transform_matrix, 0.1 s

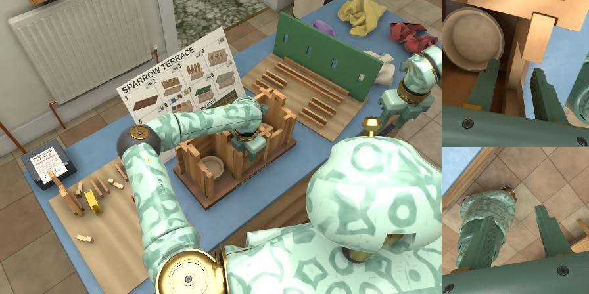R 415 -322 264, 1 0 -100, -1 -100 0, 44. L 470 49 117, 6 -10 -99, -86 -51 0, 36. Base. Camera -79 210 1005, 55 -8 -83, -14 -99 0
right matrix: 1.000 -0.007 0.006 0.415 -0.007 -1.000 -0.002 -0.322 0.006 0.002 -1.000 0.264; gripper: 0.044
left matrix: 0.506 -0.860 0.060 0.470 -0.855 -0.510 -0.096 0.049 0.113 -0.003 -0.994 0.117; gripper: 0.036
base: 0.000 0.000 0.000

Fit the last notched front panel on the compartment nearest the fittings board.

right matrix: 1.000 -0.009 0.007 0.415 -0.009 -1.000 -0.002 -0.322 0.007 0.002 -1.000 0.264
left matrix: 0.506 -0.861 0.060 0.470 -0.855 -0.509 -0.097 0.050 0.114 -0.002 -0.994 0.139
